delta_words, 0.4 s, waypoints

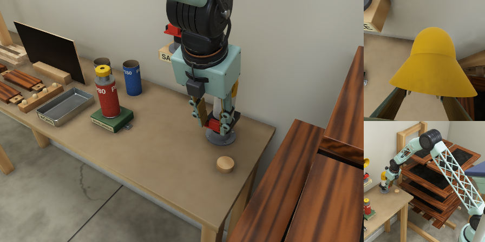R 82 489 569, 16 96 24, 85 0 -53, 52. Camera 1409, 0 65 76, 100 0 0

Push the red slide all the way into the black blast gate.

R left 13 up 36 near 21 tipaway 0
